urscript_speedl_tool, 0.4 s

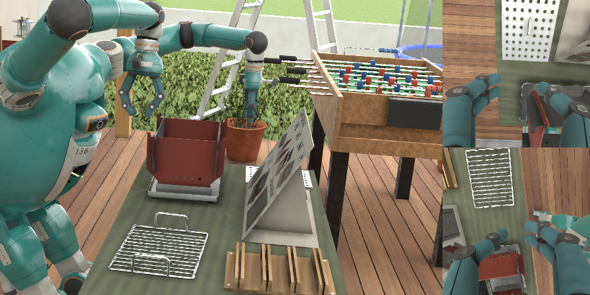R -174 413 1651, -4 98 -18, -99 -2 14, 24, tips 0 -21 145, 12 20 146, -12 20 146. L 126 520 2099, -1 100 0, -4 0 -100, 55, tips 0 43 146, 12 -30 147, -12 -30 147. Base. Camera 708, 2 29 96, 100 -7 0

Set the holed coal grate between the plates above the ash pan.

speedl(in_tool([0.196, 0.035, 0.004, 0.12, -0.12, -0.63]), a=5) # right
rq_move(205) # right
set_thumb([0.000, 0.000, 0.000]) # right
set_index([0.000, 0.000, 0.000]) # right
set_middle([0.000, 0.000, 0.000]) # right
speedl(in_tool([0.145, 0.040, 0.138, -0.02, -0.01, 0.00]), a=5) # left
rq_move(194) # left
set_thumb([0.000, -0.035, 0.000]) # left
set_index([0.000, 0.008, 0.000]) # left
set_middle([0.000, 0.008, 0.000]) # left
set_base([0.000, 0.000, 0.000])
